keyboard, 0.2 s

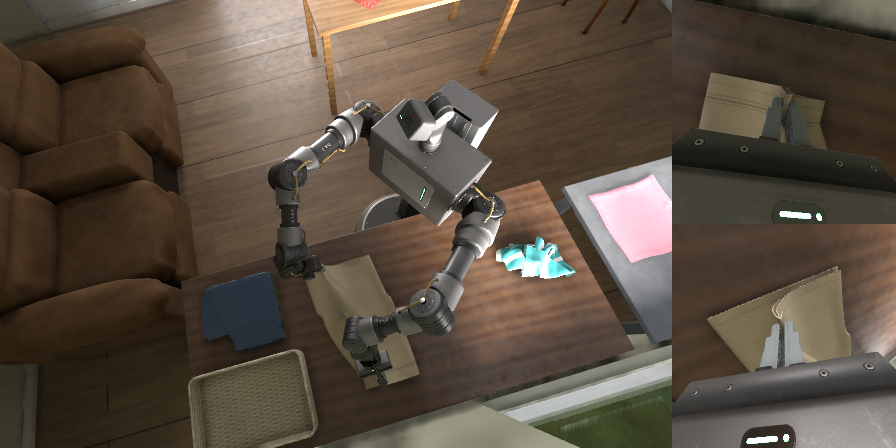R -139 1264 292, 46 88 11, 86 -47 21, 4. L 73 1297 -84, 29 85 -45, -94 16 -30, 8. Base. Camera 1367, -6 93 35, 100 7 0

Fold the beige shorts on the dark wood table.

R> a14 f20 s4 j1 x4 L> a9 f11 s2 x4
